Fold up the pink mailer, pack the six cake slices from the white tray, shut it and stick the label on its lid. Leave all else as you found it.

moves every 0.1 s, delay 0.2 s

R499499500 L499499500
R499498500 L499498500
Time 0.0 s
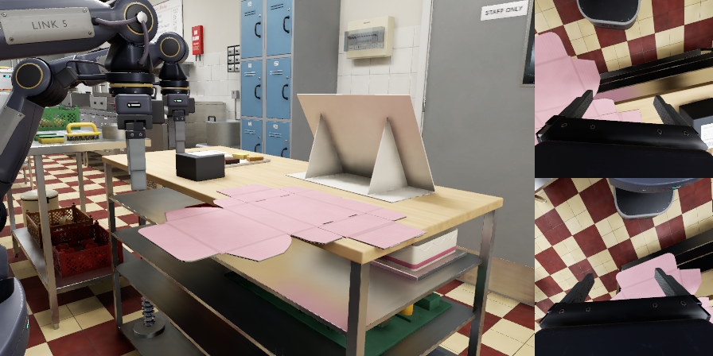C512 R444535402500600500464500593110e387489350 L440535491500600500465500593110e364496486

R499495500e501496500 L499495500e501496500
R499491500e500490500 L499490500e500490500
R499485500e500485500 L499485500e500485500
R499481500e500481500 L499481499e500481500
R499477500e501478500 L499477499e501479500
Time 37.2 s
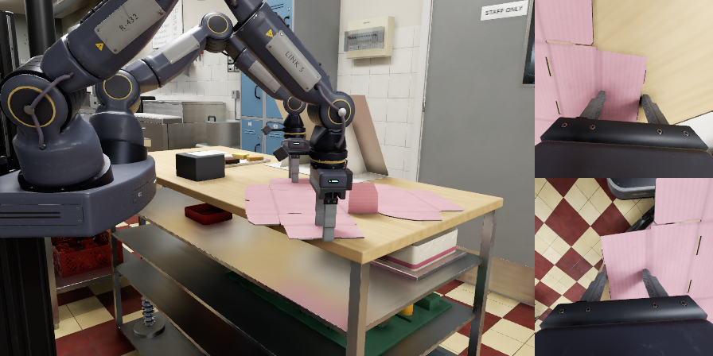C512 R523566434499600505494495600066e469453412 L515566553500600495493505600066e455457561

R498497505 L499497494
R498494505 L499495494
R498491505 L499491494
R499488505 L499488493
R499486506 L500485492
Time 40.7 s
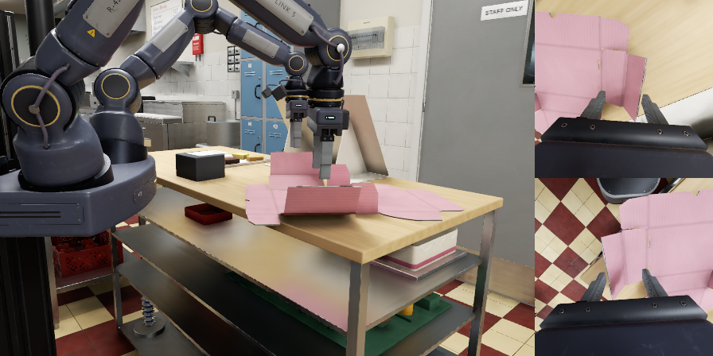C512 R521539442499600508494492599065e459441413 L515539544500600492493508599065e446444557

R451499505 L453499487
R450505506500500498500 L451505485500500498500
R455514508500500496500 L457514484500500496500
R472530511501501488500 L474529484501499488500e489494499
R488542513501502481500 L490542485502499481500
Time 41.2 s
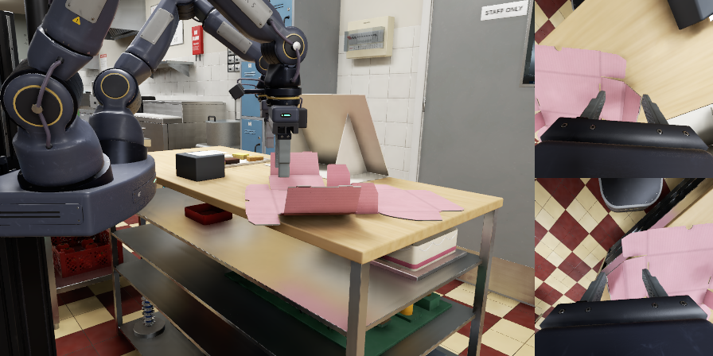C512 R500539444501600507493493600065e447432411 L494540539502600493493507600065e433434556

R496545513502501481500 L499546487501499481500
R499543511502501485500 L501543488501499485500
R500535506501500492500 L501534492500500492500
R500528504 L500527494
R500516502500500499500 L500516499
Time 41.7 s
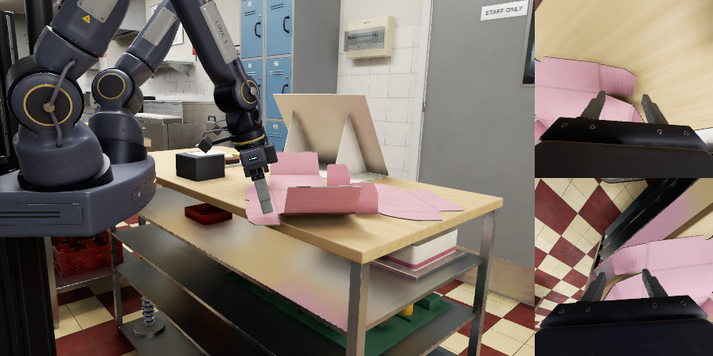C512 R495560450527596508494493600065e448432426 L490560533528596496493507600065e437434550

R500506501 L500506499
L499502500
hold
hold
R499500500
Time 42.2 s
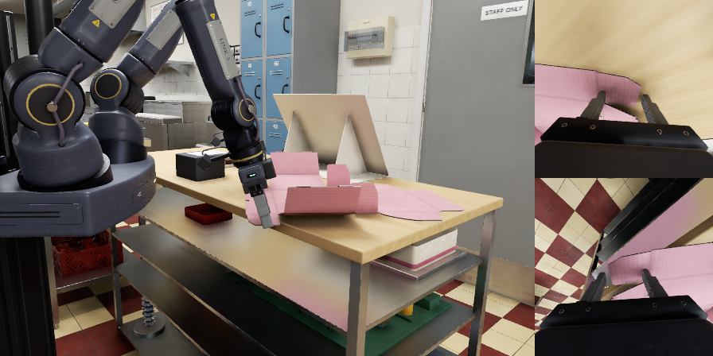C512 R495566451528596508494493600065e453437435 L490565532529595495494507600065e445437542

hold
R498500502 L499502498
R497500505 L498502494
R497500508 L498502490499499500500
R498500508 L498502487
R498500507 L498502488
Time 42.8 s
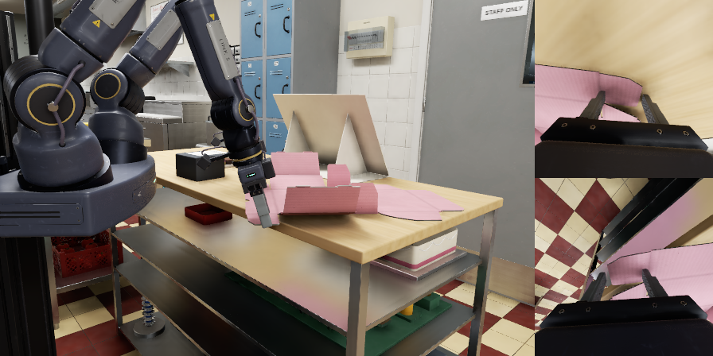C512 R495566452528596508494493600065e452437436 L490566531529596496494506600066e445436540

R499499504 L498501490
R499498504 L498499491
R499496505 L499497492
R499492506 L500493493
R499489506 L500490493
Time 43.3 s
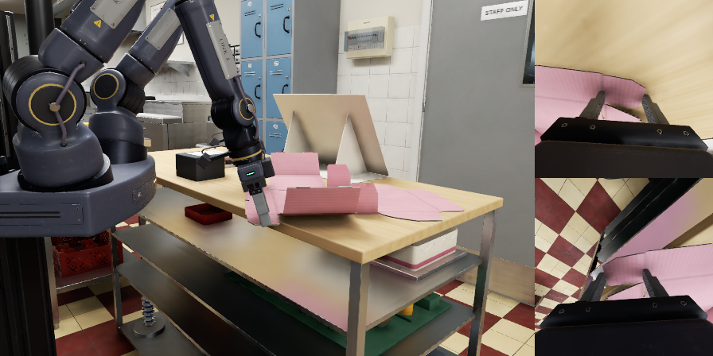C512 R495566453528596507494494600067e452437438 L490566530529596497492505600067e446436536

R499487507 L500488492
R499485508 L500485491
R499483511 L500483488
R499481514 L501482485
R498482519 L501483480
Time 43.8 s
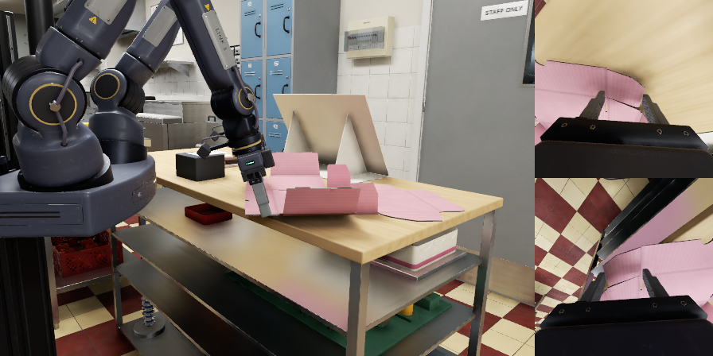C512 R494560454528596506494495600067e448433435 L490560529529596497492505600067e441433540

R498486524 L502486475
R498491526503499500500 L502491472497501499500
R498494524504500500500 L501493475496500500500
R497495524507500500500 L500495475493500500500
R497497523510500501500 L501497476490500499500
